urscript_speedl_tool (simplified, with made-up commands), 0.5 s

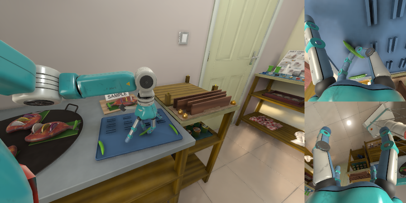R 435 -92 -163, 0 100 0, -77 0 64, 126, tips 0 -73 123, 72 0 123, 0 72 123, -72 0 123. L -23 314 362, 0 100 1, -73 -1 68, 7, tips 0 10 125, 95 0 110, 0 -11 124, -93 0 111. Base. Head 40 27. Camera 332, 0 45 89, 100 0 0

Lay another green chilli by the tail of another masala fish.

right: speedl(in_tool([0.000, 0.000, 0.000, 0.00, 0.00, 0.00]), a=5)
right: rq_move(0)
right: set_thumb([0.000, 0.000, 0.000])
right: set_index([0.000, 0.000, 0.000])
right: set_middle([0.000, 0.000, 0.000])
right: set_ring([0.000, 0.000, 0.000])
left: speedl(in_tool([0.025, 0.019, -0.067, 0.00, 0.00, 0.03]), a=5)
left: rq_move(255)
left: set_thumb([0.000, -0.015, -0.011])
left: set_index([-0.019, 0.000, 0.016])
left: set_middle([0.000, 0.020, -0.015])
left: set_ring([0.017, 0.000, 0.015])
set_base([0.000, 0.000, 0.000])
set_head([0.00, 0.00])
